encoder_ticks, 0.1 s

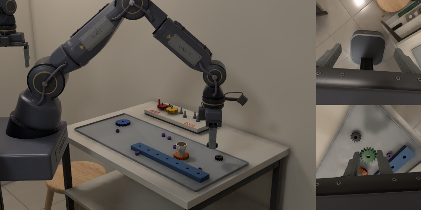R joints 87 30 -9 80 8 49 -2, 33 -699 78, 0 0 -100, -99 12 0, 34. L joints -34 33 -6 91 -16 67 37, 444 27 243, 0 0 -100, 0 -100 0, 110. Torso joints 538. Base. Camera -1173 -498 615, 95 -2 -32, -3 -100 -1
3041,2394,1941,2963,2144,2611,2025,34,1658,2429,1981,3081,1872,2806,2465,110,538,0,0,2048

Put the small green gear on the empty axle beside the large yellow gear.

2951,2375,1925,2980,2116,2614,2117,1,1658,2429,1982,3081,1872,2807,2465,110,538,0,0,2048
